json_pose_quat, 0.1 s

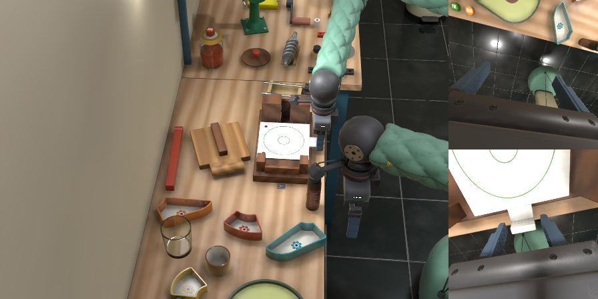R 699 -4 49, 0 0 -100, 0 -100 0, 59. L 650 511 356, 0 0 -100, 0 -100 0, 110. Base. Camera 780 1381 1420, 10 -69 -72, -99 -11 -4
{"right": {"position": [0.699, -0.004, 0.049], "rotation": [0.000, 1.000, 0.002, 0.001], "gripper": 0.059}, "left": {"position": [0.650, 0.511, 0.356], "rotation": [0.001, 1.000, 0.000, -0.001], "gripper": 0.110}, "base": [0.000, 0.000, 0.000]}

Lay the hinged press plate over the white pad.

{"right": {"position": [0.701, -0.004, 0.071], "rotation": [0.001, 1.000, -0.002, 0.000]}}
